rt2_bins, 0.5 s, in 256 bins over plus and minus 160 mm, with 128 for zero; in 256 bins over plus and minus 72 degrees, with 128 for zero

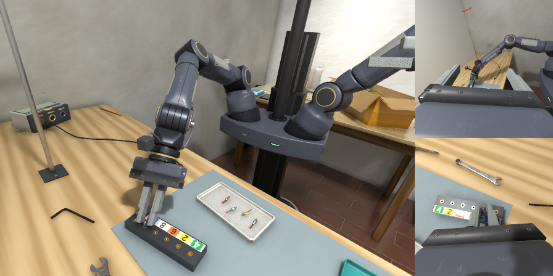R 775 -41 44, 61 19 -77, 31 -95 1, 15. L 456 280 389, 27 -96 -7, -92 -23 -32, 110. Camera 994 224 405, -77 -46 -45, -54 84 7

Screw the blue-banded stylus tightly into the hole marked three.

0 130 126 129 128 128 187 220 128 128 128 128 128 128 0
